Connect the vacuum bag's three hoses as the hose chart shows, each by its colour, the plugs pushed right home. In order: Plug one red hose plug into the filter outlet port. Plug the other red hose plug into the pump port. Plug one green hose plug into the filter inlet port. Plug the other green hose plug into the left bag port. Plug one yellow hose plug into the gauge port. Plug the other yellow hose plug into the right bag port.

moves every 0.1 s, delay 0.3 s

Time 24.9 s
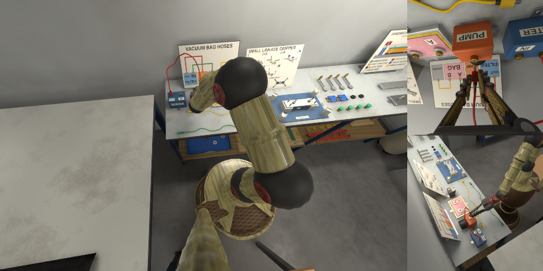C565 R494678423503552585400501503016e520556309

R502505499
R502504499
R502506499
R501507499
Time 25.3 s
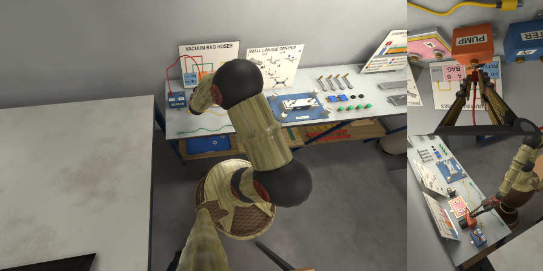C565 R494681423503551586400501503016e519558311

R501508499499500500500
R502510498
R502512498497499500500
R502511497
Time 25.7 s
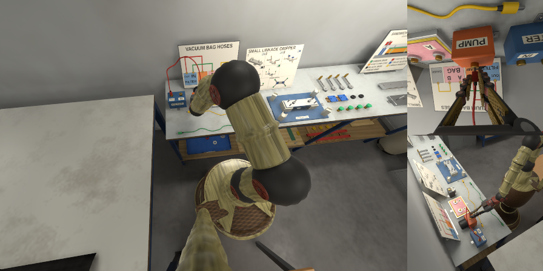C565 R494683423503551586400501503016e518560313

R503513497496500500500
R503515497
R503514497495500500500
R503509498
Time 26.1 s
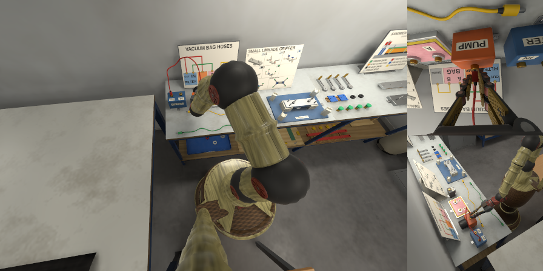C565 R494685424502551586400500503016e517561314

R502503499498500500500
R501498500501500500500
R500497501502500500500
hold
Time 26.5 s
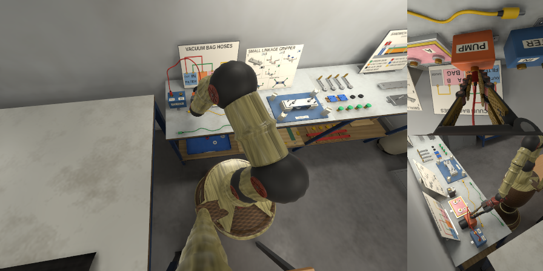C565 R494686424502552585400500503016e517561315

hold
hold
hold
hold
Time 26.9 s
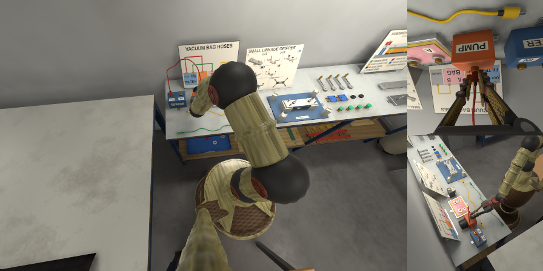C565 R494686423503551586400500503016e517561314

hold
hold
R500496500500500500513
hold
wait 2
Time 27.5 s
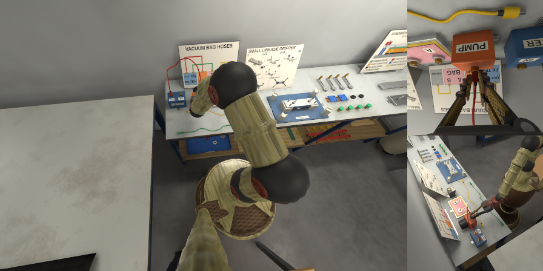C565 R494686423503551586400500503016e517561314

R501497500
hold
hold
hold
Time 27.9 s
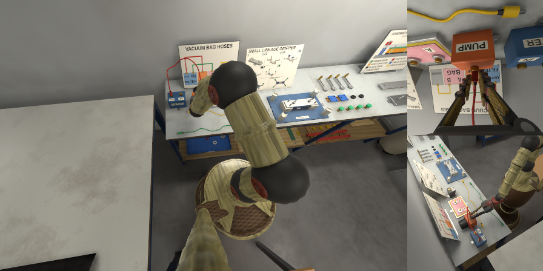C565 R494685423503551586400501503025e517561313

R501497497500500501500
R500490484499501503500
R499482471497502505500
R499481468494504509500
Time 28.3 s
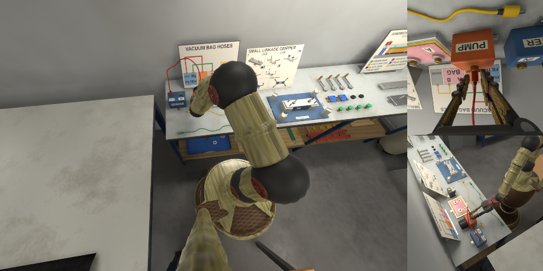C565 R494685423503551586400500503029e518561313

R498486473491506513500
R498492477489507515500
R496494479489507515500
R496497477488506515500
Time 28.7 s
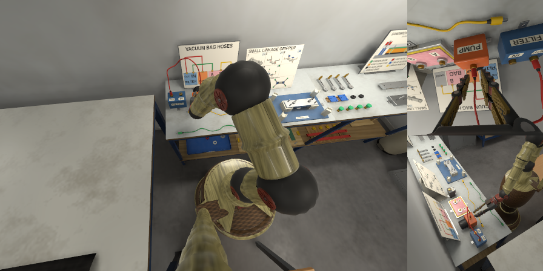C565 R493680412500557582401489508029e521553304

R495498476488507515500
R495500475488507515500
R494503475489508515500
R493505475489508515500
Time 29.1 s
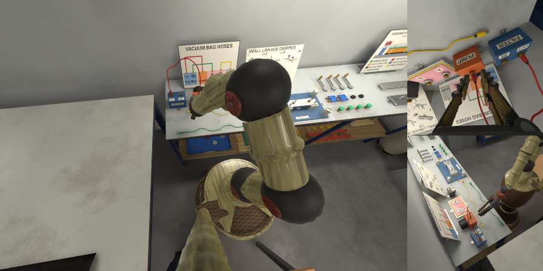C565 R491678403495569573406471520029e525547296

R493506475488508515500
R492506475488508514500
R492507475488508514500
R492507475488509513500
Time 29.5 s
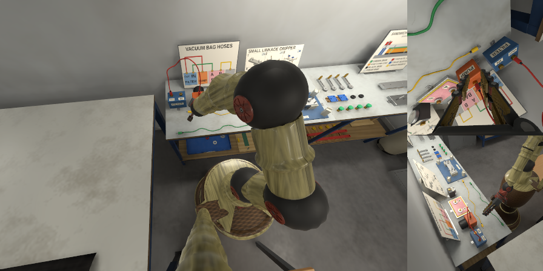C565 R487680393487577563417457536029e528545292

R493506475488509513500
R492506475488509513500
R493506476487509513500
R493506477487509512500
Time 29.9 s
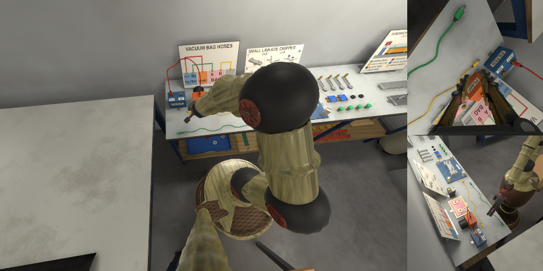C565 R483683383479583552431450553029e529544290

R493507477486508512500
R493508478486508511500
R493507479486509511500
R493508480485509511500
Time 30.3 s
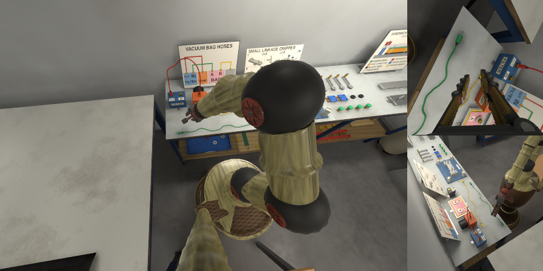C565 R480687374470587540448450569029e530543290

R492508481485508511500
R492510484485508510500
R492512485486508510500
R491513487485508510500
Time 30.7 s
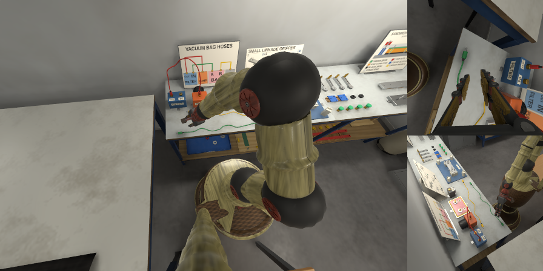C565 R476690366461588527464459584029e529542294

R491514489486508510500
R490516494487508509500
R490517496490506507500
R494511498494503504500
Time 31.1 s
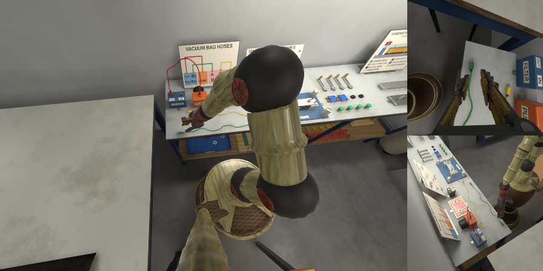C565 R472696361452586514479473594029e527546303

hold
R501498499500501501500
R502498499
hold
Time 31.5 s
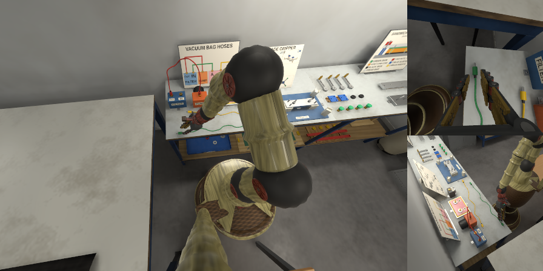C565 R469701360447584508486482597029e525550308

R497505501
R490516500
R486522500
R487519501
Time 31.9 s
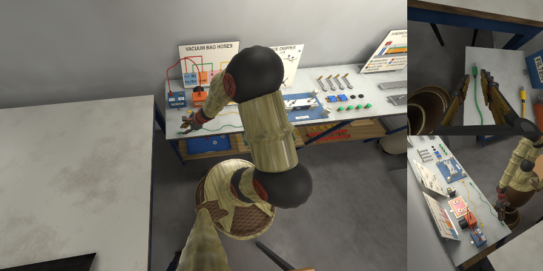C565 R469702361446584509487481597029e524551309

R491512501
R495508499
R498504499
hold
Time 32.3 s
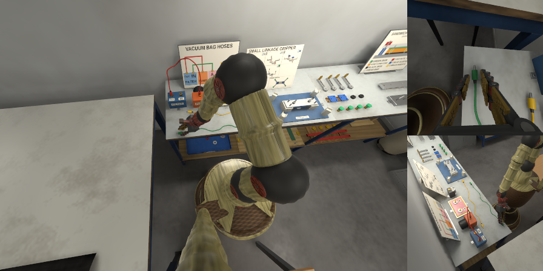C565 R464710361447584508487482597029e520557313

hold
R501498500500501500470
hold
hold
hold
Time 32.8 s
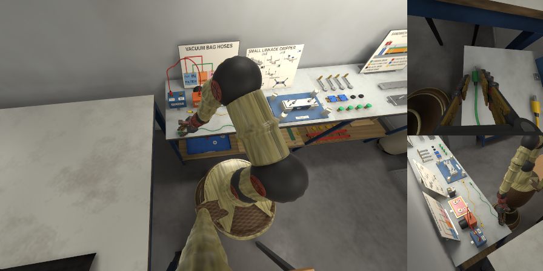C565 R463712361447584509487482597029e519558314

hold
hold
hold
hold
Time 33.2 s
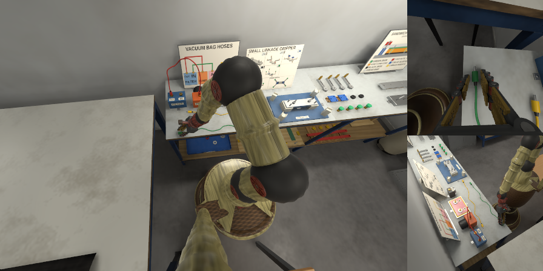C565 R463711361447584509487482597025e519558314

hold
hold
hold
hold
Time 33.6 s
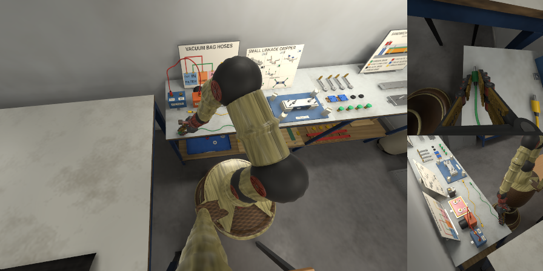C565 R463711361447584509487482597017e519558314

hold
hold
hold
R502498500
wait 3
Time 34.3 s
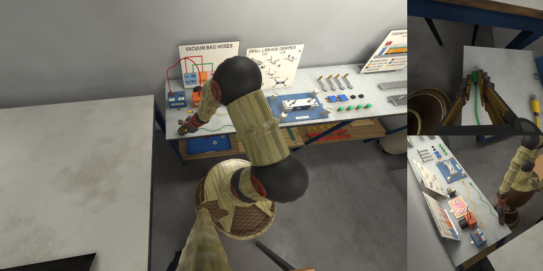C565 R463711361447584509487482597016e519558314

R500482499504498498500
R500467499508495496500
R500460500512493494500
R501468500514492493500
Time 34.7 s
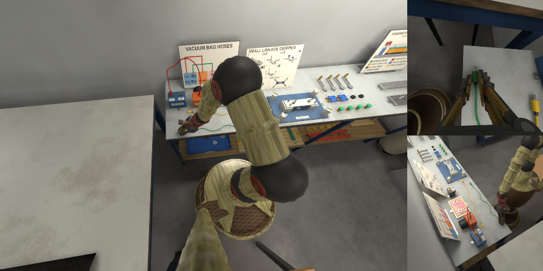C565 R463710361447584510486481597016e520557312

R501472504515491492500
R501474507516491491500
R500474510516492490500
R501476512516492490500
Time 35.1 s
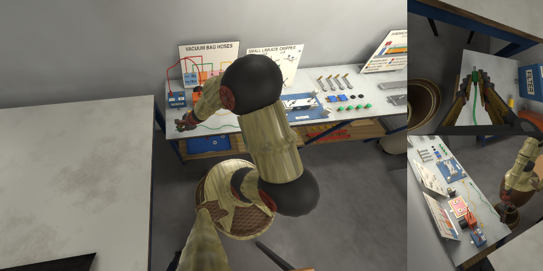C565 R463696362454586521474465590016e523548299

R501478516516492490500
R501479519516492490500
R502482522515492489500
R502484523515492489500
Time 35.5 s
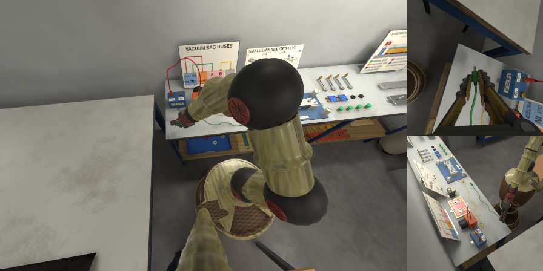C565 R463687367463586535458451576016e525544291

R502487525515492488500
R501487526515493488500
R502488526514493487500
R502489526513493487500
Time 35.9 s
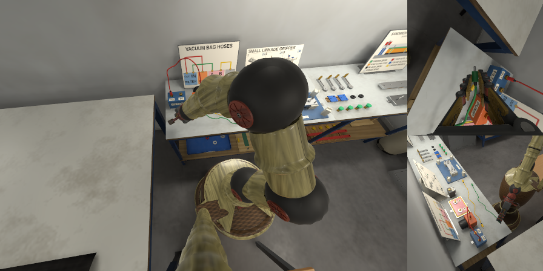C565 R463681377471583549442445560016e524543290

R501489527513492486500e487503510
R501490527513492486500
R501491527512493485500
R501492527512493485500
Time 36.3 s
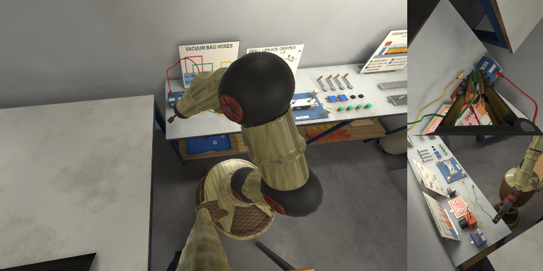C565 R463677388481577561426448543016e520543294

R499494528512493484500
R499497528511493484500
R498498527511493484500
R498499526510493484500
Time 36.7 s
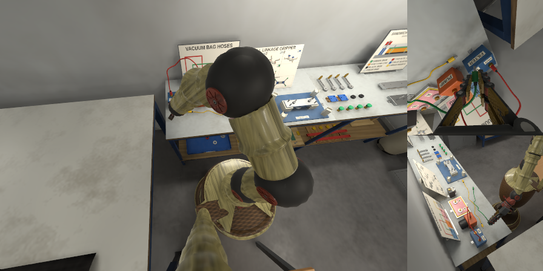C565 R463675399490570571413460527016e514545299

R498500526510493484500
R497501526510493483500
R497504526510493483500
R497505526509493484500
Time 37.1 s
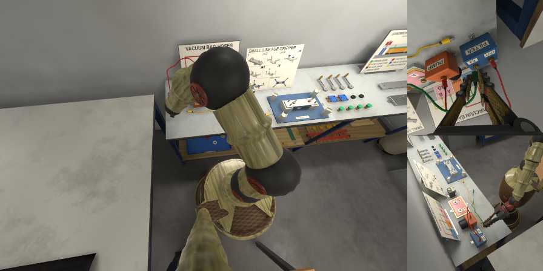C565 R462675410498561579403478514016e507549307

R498505528506495489500
R498504528503497495500
R499502519
R501500507
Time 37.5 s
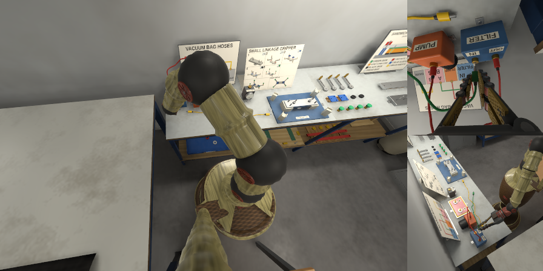C565 R461677421503552585400498504016e500556314

hold
hold
hold
hold
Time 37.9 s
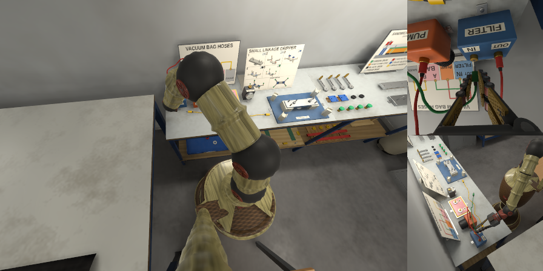C565 R460678426502551586400499503016e500558317

hold
hold
hold
hold
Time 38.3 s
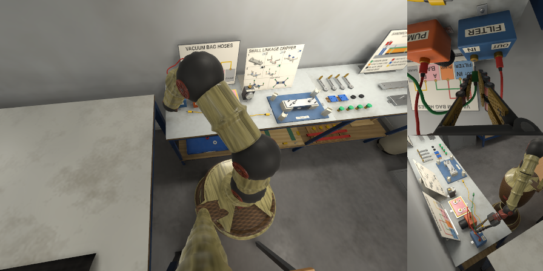C565 R460678426502551586400499503016e500558317

R501502498
R501506497501500499500
R501507497
R501505498
R502504499
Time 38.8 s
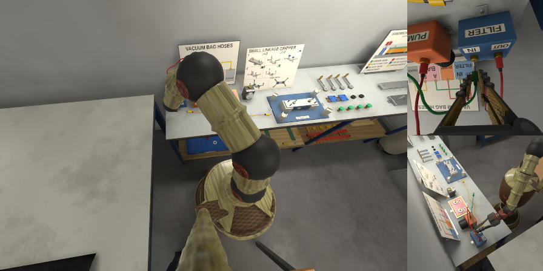C565 R460680426502551586400500503016e499559318

R502505499
R502506499
R502506499499500500500
R502507499
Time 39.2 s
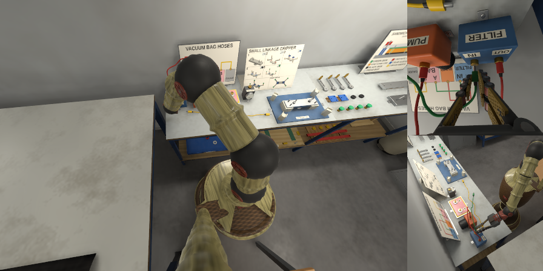C565 R460683426502551586400500503016e498561319

R502509499498500500500
R503511498
R503510498497500499500
R504512497
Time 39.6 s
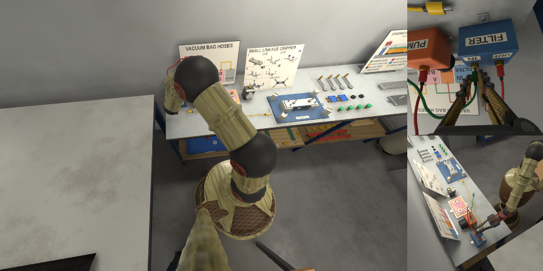C565 R460685426502551586400500503016e497563321

R504513497496500499500
R504513497
R504508498
R502503498499500500500
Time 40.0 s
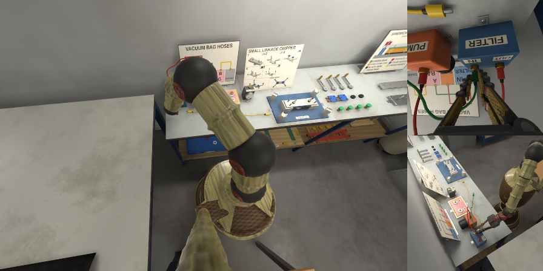C565 R460687426502552586400500503016e496564322

R501497499501500501500
R501496500502500501500
hold
hold
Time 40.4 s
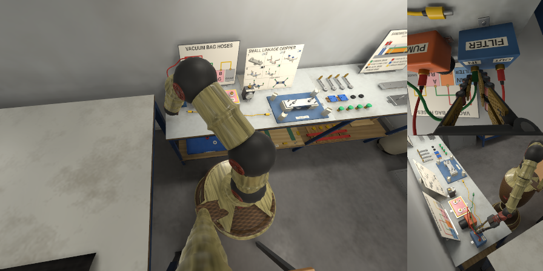C565 R460687426503551586400500503016e496564321

R501496500500500500513
hold
hold
hold
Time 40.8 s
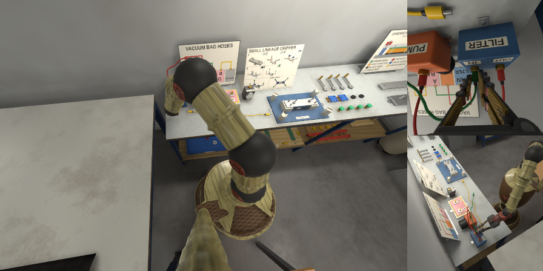C565 R460687426503551586400500503016e496564320

hold
hold
R501499499
hold
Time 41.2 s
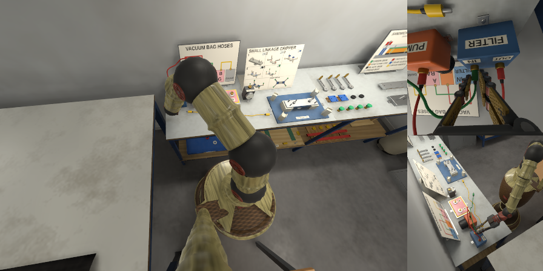C565 R460686426503551586400500503028e496563320

R502497496
R505488484498498500500
R509479471495495500500
R516476469491492500500
R522482475488489500500
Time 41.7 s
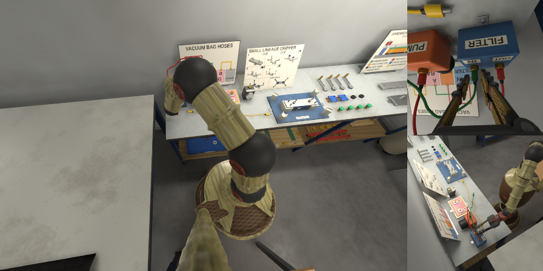C565 R460686425502551586400500503029e498562318

R527489484486487499500
R531493489485486498500
R533496492485486497500
R534498493486485497500
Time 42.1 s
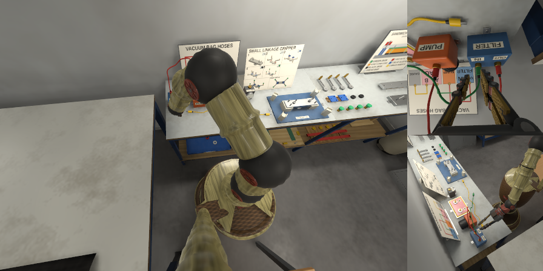C565 R466678415492561579400500490029e511549310

R535500494487485496500
R536500496488485495500
R536500497488485493500
R535501497489486492500
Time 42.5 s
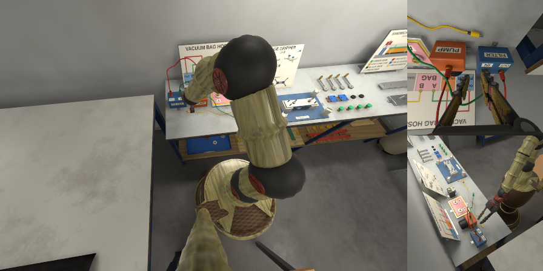C565 R478677411480576562405499470029e524545306

R534502497489486491500
R534502497490486490500
R534501497490487489500
R533501496490488489500
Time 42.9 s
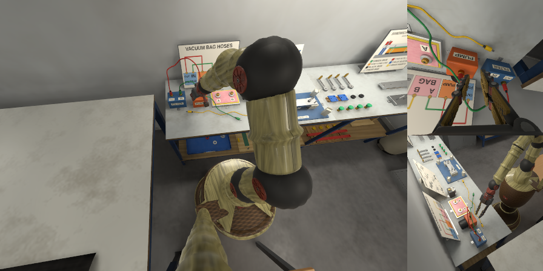C565 R491678410477586545413502451029e530544308

R532501496490488488500
R532502497491488487500
R531502497491488486500
R531502496490489486500
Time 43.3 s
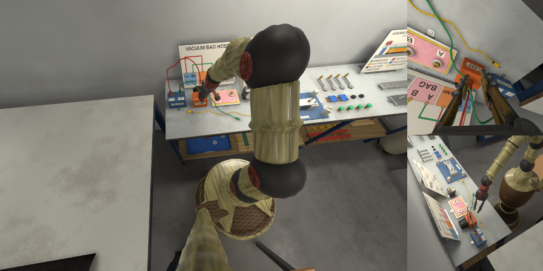C565 R504679408482594528424505435029e532543312

R530502496489490486500
R531502496489490486500
R531503497489491486500
R532503497489491486500
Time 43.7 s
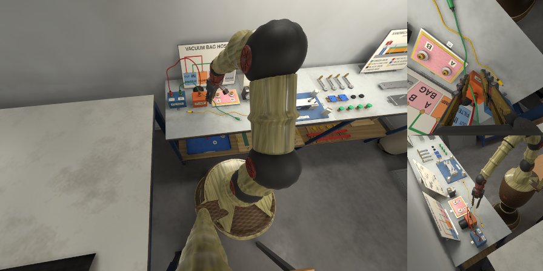C565 R516680407496599513437508423029e533544318

R532503497488491487500
R532504496487492487500
R532506495486492488500
R532509495485492488500
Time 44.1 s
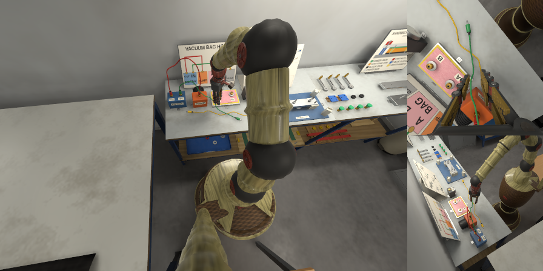C565 R529681405514599498449505414029e532548325

R531512494485493489500
R529516492485493489500
R525521491487494491500
R520522491489495493500
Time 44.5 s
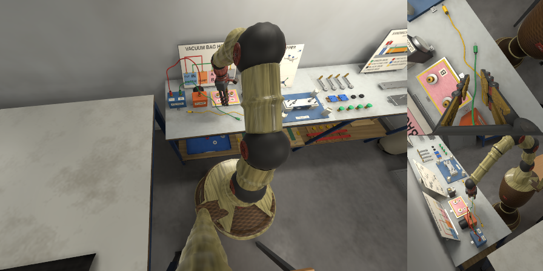C565 R542684403530593481459494409029e532555335

R512515493494497496500
R504505497498498498500
hold
hold
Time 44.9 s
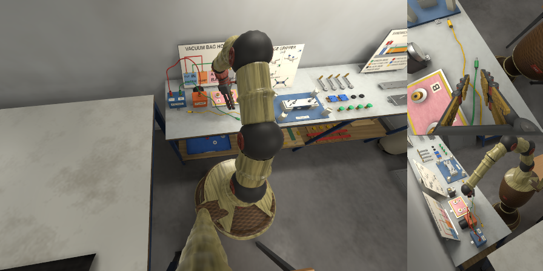C565 R551692400541585467465482408029e532564343

hold
hold
hold
R500500499
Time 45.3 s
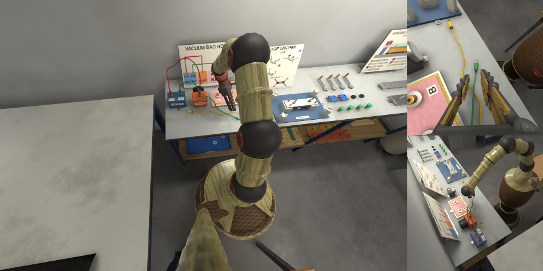C565 R551693400542584467465482408029e532564344

hold
R500499499
hold
hold
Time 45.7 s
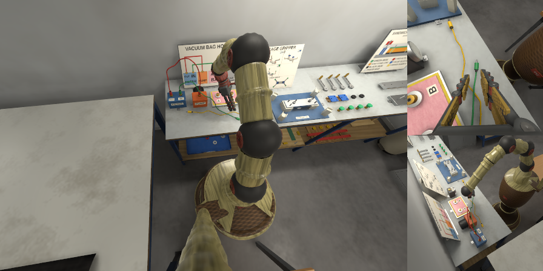C565 R551693400542584467465482408029e531564344

hold
R509511493500503500500
R517523486500505500500
R522532482500506500500
R521529484500506500500
R516525486500504500500
